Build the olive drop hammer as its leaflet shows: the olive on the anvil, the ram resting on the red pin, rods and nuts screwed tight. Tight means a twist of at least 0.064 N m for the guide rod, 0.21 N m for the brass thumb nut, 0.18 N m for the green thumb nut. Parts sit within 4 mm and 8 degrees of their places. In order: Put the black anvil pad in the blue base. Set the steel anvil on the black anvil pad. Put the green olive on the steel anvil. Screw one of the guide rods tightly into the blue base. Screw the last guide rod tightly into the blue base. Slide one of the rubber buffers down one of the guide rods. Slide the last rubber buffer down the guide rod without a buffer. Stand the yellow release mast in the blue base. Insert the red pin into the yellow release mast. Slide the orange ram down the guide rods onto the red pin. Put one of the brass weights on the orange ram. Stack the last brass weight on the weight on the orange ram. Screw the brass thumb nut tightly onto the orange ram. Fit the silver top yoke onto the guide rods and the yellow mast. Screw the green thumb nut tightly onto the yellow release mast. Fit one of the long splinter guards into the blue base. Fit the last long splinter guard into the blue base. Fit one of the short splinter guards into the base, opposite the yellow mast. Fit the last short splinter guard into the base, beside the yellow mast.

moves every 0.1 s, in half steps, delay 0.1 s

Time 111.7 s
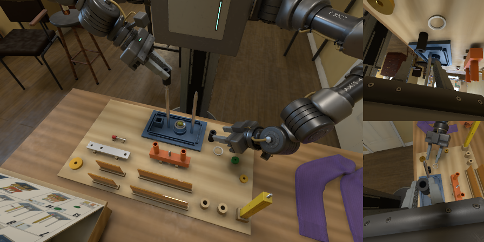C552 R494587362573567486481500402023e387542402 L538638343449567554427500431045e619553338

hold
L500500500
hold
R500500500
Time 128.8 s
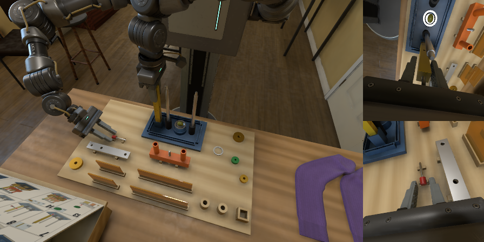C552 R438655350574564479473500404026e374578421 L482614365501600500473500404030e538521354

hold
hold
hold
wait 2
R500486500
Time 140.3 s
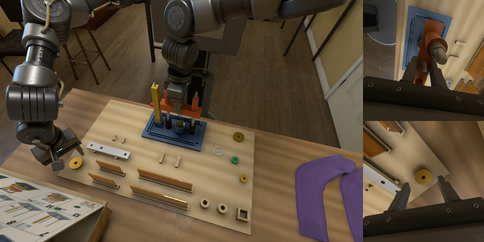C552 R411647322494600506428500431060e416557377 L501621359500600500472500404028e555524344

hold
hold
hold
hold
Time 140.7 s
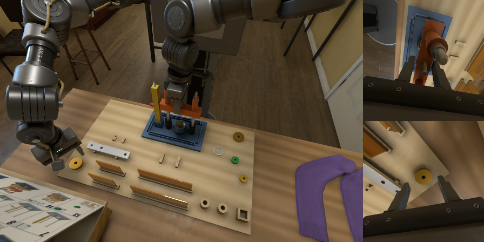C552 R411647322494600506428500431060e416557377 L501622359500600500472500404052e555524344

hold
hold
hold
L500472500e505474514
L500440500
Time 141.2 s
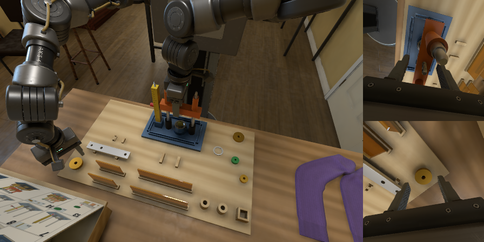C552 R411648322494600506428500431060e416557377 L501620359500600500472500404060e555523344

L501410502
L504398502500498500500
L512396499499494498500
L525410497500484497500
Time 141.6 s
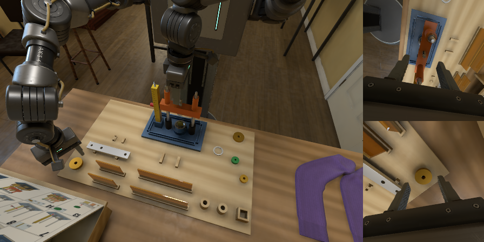C552 R411647322494600506428500431060e416557377 L502601359500600500474500403060e561510350

L560454492500462497500
L598498487501440494500
L625520483501424494500e604512478
L635518481501418494500e616512485
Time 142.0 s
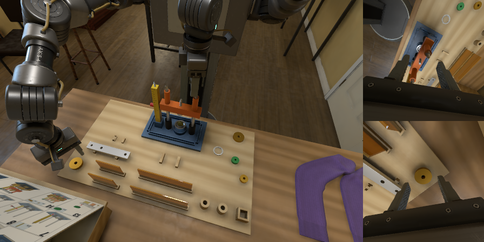C552 R411648322494600506428500431060e416557377 L519597357502600500510500400060e576508348

L637524482501416494500e621520488
L630538487503420493500e616534487
L614570488504428495500e597556481
L595598489504440495500e574574473
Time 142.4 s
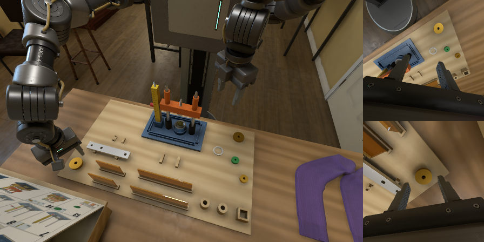C552 R411647322494600506428500431060e416557377 L544605353504600504560500420060e599515345

L572624491502454496500e548594464
L554636494500466497500e530602462
L543636495502474499500e519606467
L539630497502476499500e519604475
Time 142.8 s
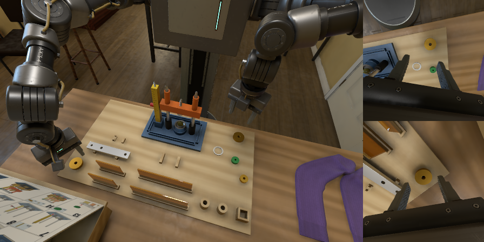C552 R411647322494600506428500431060e416557377 L557631352505600507580500440060e607534338

L532604497500480500500e519584485
L525576497499486498500
L512540496498492501500
L503514500
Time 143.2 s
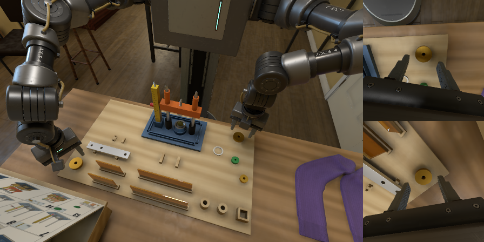C552 R411647322494600506428500431060e416557377 L562647351505600508586500449060e610548336

L498500501498500501500
hold
hold
L498518501
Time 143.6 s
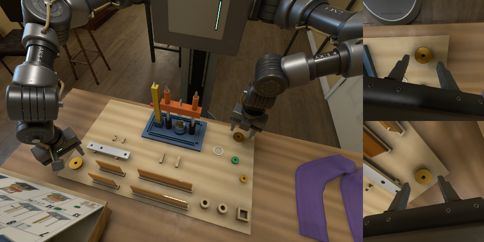C552 R411647322494600506428500431060e416557377 L562648351504600507586500449060e610548336

L500538503
L502550506
L502546503
L502530503
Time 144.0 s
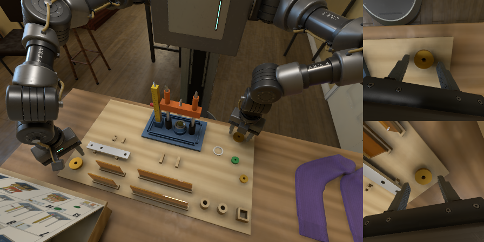C552 R411647322494600506428500431060e416557377 L562656352504600508586500449060e609555335

hold
hold
hold
hold
L500500500500500500479
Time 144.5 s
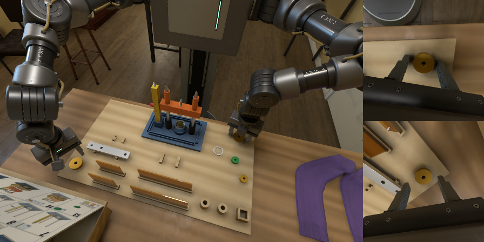C552 R411647322494600506428500431060e416557377 L562657352504600507586500449060e609556334

hold
hold
hold
hold
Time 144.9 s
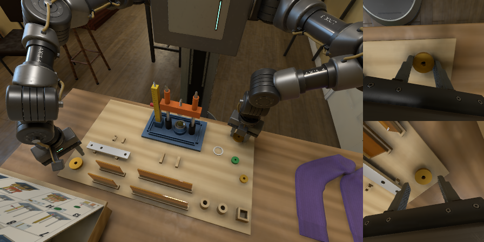C552 R411647322494600506428500431060e416557377 L562657352504600507586500449043e609556334

hold
L500500500500500500494
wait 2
L500480500
L500458500
L499446498
L500452500
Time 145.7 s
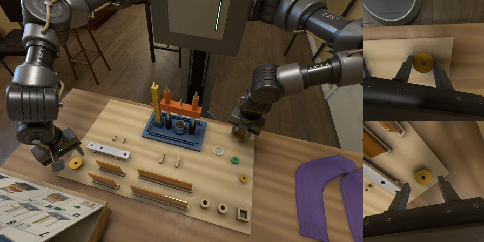C552 R411647322494600506428500431060e416557377 L562651352504600507586500449043e610551335

L498470501
hold
hold
hold
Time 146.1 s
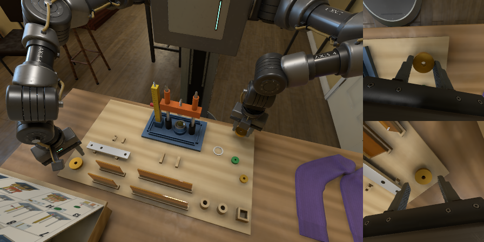C552 R411647322494600506428500431060e416557377 L562647352504600507586500449043e610549336

L496474501500504500500e495474503
L487446502500510500500e487450506
L477410502500516500500e485422513
L470388502500520500500
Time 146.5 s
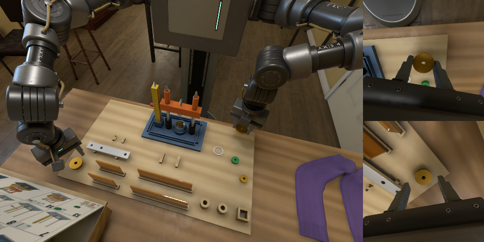C552 R411647322494600506428500431060e416557377 L559638352505600507583500444043e609540337

L462374505500524500500
L454374511500528500500
L438380519500534500500
L423392530500538500500e431410531
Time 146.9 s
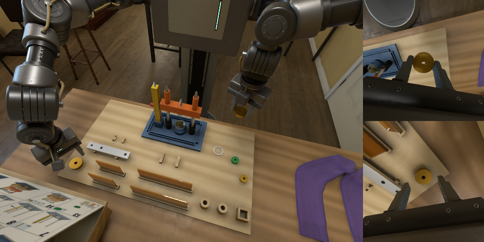C552 R411647322494600506428500431060e416557377 L550614354505600505570500429043e603522342

L407410541502542499500e410420529
L397424548502544499500e397432528
L389436554500548500500e389446529
L388450549500552500500e388456532
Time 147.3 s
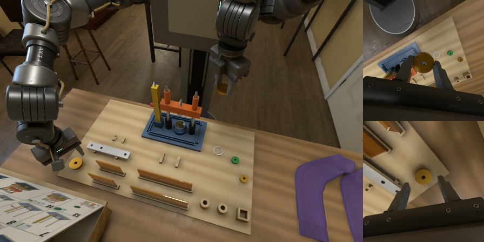C552 R411647322494600506428500431060e416557377 L531597363508600504546500411043e584507349

L385474534501562502500e383474528
L388502510501572502500e386494522
L406540478501574502500e403522504
L431566453500568503500e425540491
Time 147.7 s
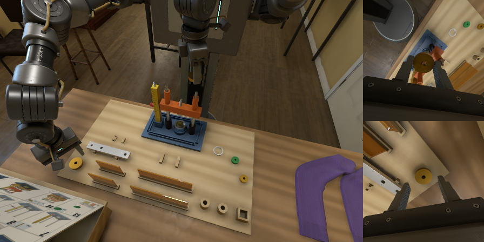C552 R411647323494600506428500431060e416557377 L509597367509600500501500400043e561505353

L459568448500554503500
L479552459498538501500
L494528477
R501498502 L499510491498506501500
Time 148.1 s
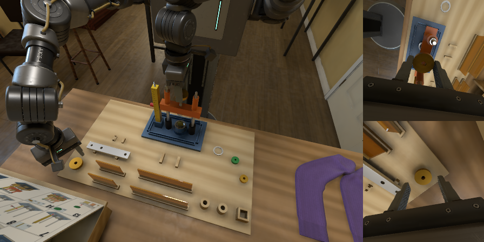C552 R411648322494600506428500430060e416557377 L503608359508600498473500404043e553512351

hold
hold
hold
hold
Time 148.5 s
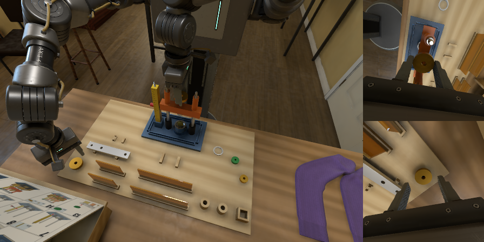C552 R411647322494600506428500431060e416557377 L503608358507600498473500404043e554512351

R500518503 L501504502
R498538504 L501508502
R498552504 L501514502
R497548502 L500518500
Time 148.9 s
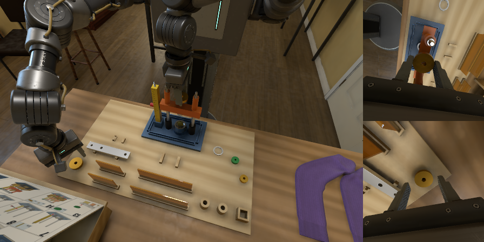C552 R411653323494600506428500431060e417561376 L503609359507600498473500404043e554513350

R498530501 L500532500
L500542500
L501538502
L501524502
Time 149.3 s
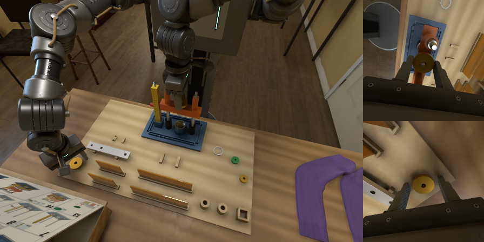C552 R410657323494600506428500430060e417564376 L503616359508600498473500404043e552518348

hold
hold
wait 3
R498500501
hold
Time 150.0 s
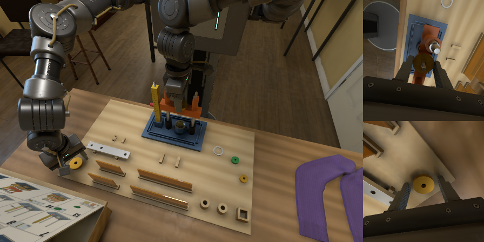C552 R410657323494600506428500431060e417564376 L503617359508600498473500404043e551519348

hold
hold
R500500500500500500478 L500502500500500500510
hold
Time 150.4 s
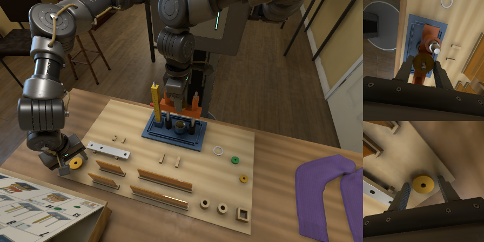C552 R410657323494600506428500431060e417564376 L503617359507600498473500404043e551519348

hold
hold
hold
hold
R501478502
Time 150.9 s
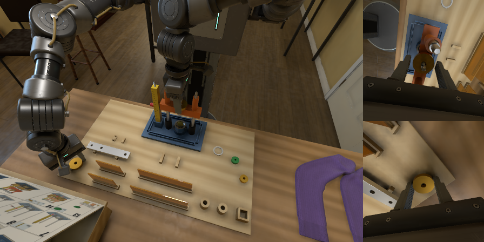C552 R410657323494600506428500431043e417564376 L503618359508600498473500404053e551519348

R501458502
R500446500
R500452500
R500468500
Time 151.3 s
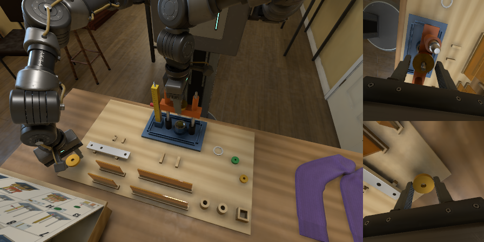C552 R410650323494600506428499430043e415559377 L503618359508600498473500404053e551519348

hold
hold
hold
hold
R520482508500514500500 L498472501
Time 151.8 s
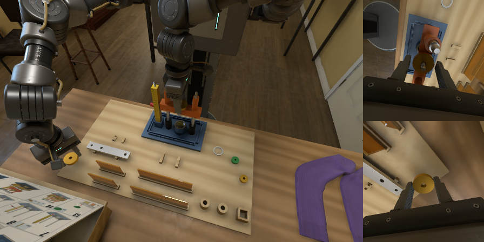C552 R410647323494600506428500431043e415557377 L503618359508600498473500404053e551519348

R543464516500530500500 L497440502
R570438524500548500500e492450510 L492410503
R589424533500560500500e501432509 L496398505
R601414537500566500500e510418510 L511396505
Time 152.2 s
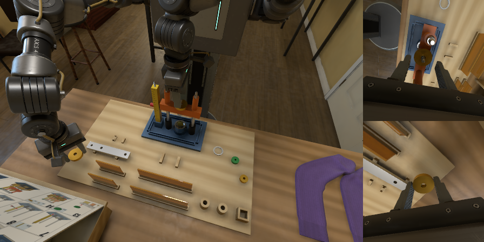C552 R419639326495600507414499449043e414548379 L502605359507600498473500404053e554509353

R607414537502570499500e518414512 L532398504
R610418535502572499500e529420509 L564404504
R616420533502572499500e533432506 L591404507502498499500
R621428530502570499500e541442503 L606406509
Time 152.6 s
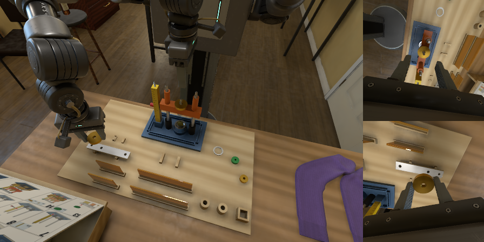C552 R440623333499600508400499495043e418533381 L510585359507600498473500404053e569497359

R625432525500570500500e552444500 L611402508500496500500e620436560
R628440523500570500500e561452496 L613402501500492500500e620436577
R630444519500568500500e567458495 L607406489500484500500e604446579
R632448517500568500500e573466493 L587426454502460499500e564464563
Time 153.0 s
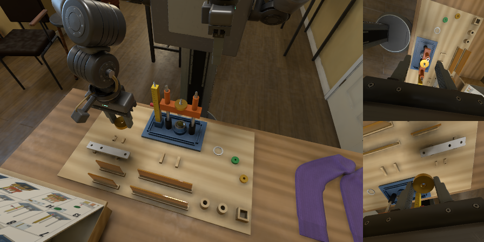C552 R465610337503600507409499541043e429523380 L532566360507600498477500403053e593486371

R629452517500568500500e573472493 L562448415502434499500e520478535
R623466529500574500500e564476497 L528482383500416497500e471492503
R613480543500582500500e548488496 L500504368500408497500e441510471
R590504566500586500500e520510491 L485520367499406498500e423528449
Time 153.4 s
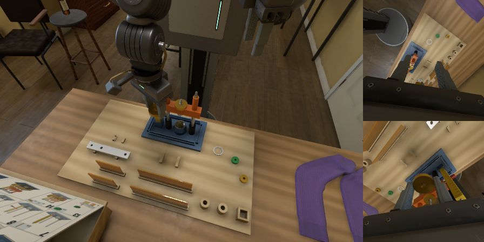C552 R491602342505600505439499579043e442518379 L542557343507600502521501402053e591484373

R563522580502584499500e498526487 L481522369499406498500e416534449
R537532577500568497500 L482524366497406500500e407542448
R519528558500548497500 L483530368496406498500e404556443
R506518533502524499500 L490552378496410498500e424568436
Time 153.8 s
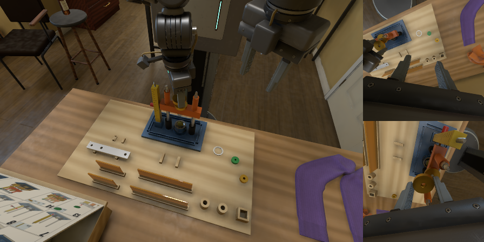C552 R502605354507600502482500598043e442522377 L539560321504600506570502428053e579489366

L500580395497418500500
L518612431497438500500
L531634468499460498500
L538642498499476498500
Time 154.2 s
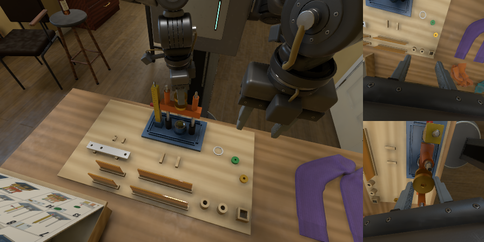C552 R503608358508600502493499600043e441524377 L539578300501600507598500478053e574507350

L538642512497486500500
L537642521498490501500
L537640521498490501500
L538644520500490500500
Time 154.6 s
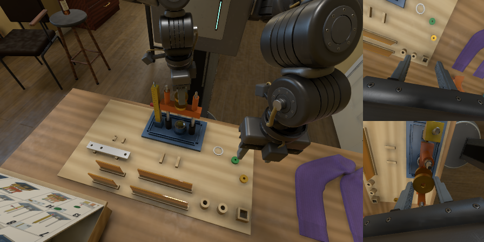C552 R503607358507600501493499600043e441524377 L547606303501600507599500488053e590522340

L538642520500490500500e553598468
L538638520500490500500
L535630519500490500500
L528604515
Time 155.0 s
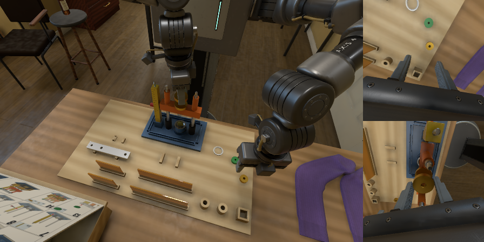C552 R503608358507600502493499600043e441524377 L554634306501600507600500495053e599540335

L520576511498496501500e526566492
L511538505e519544496
L505514504
L501500502500500500500
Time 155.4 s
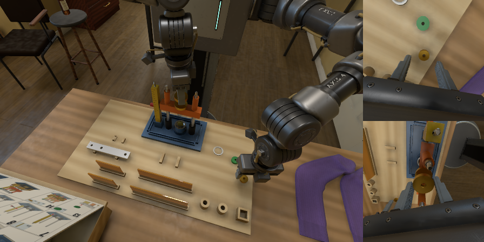C552 R503608358507600502492499600043e441524377 L558648308500600507600500498053e603549334

hold
hold
hold
R501502502 L498518501500500500491
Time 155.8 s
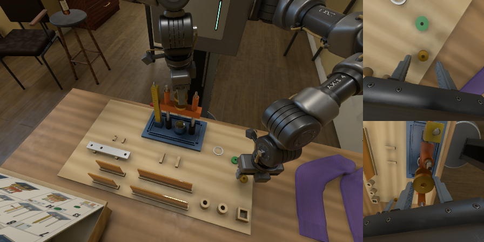C552 R503608358507600502492499600043e441524377 L558647308500600507600500498053e603549334

R501508502 L497538502
R501514502 L498550504
R500518500 L500548503
R500522500 L500530503
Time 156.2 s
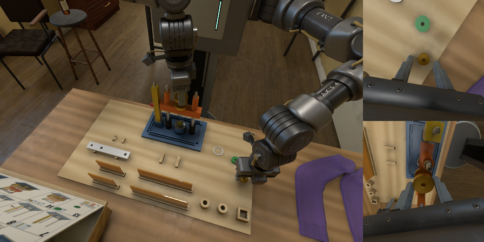C552 R503610358507600501493499600043e441525376 L557655308500600507600500498044e601555333

R500524503
R500522500
R500518500
R500510500 L500500500
